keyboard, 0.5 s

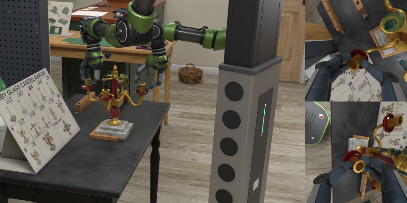R -20 527 1773, -46 89 2, -89 -46 1, 20, tips 0 -19 145, 12 18 146, -12 19 146. L -249 528 1823, -25 91 32, 61 41 -68, 20, tips 0 19 144, 12 -18 146, -12 -19 146. Base. Camera 1491, 1 32 95, 100 -3 0

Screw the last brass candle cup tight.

R> a3 f1 s3 k2 e59 x15 L> a4 r1 i2 e60 l1 x15
